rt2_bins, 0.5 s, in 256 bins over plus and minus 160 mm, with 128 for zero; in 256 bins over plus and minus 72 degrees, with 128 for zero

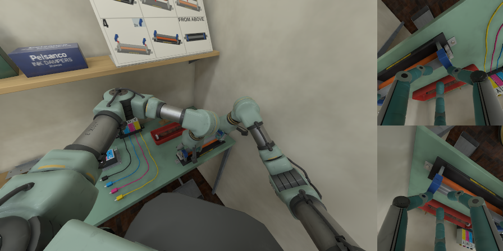R 602 4 88, 33 34 -88, -74 67 -2, 35, tips 0 -25 146, 22 13 147, -22 13 146. L 465 130 88, 27 31 -91, -74 67 1, 34, tips 0 25 146, 22 -13 146, -21 -12 146. Base. Head 16 42. Camera 102 23 559, 72 20 -67, 27 -96 0

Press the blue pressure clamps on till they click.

0 107 128 158 133 127 125 140 128 111 129 137 133 128 119 133 128 102 123 165 134 123 128 143 128 141 128 136 124 128 118 123 129 128 128 128 128 128
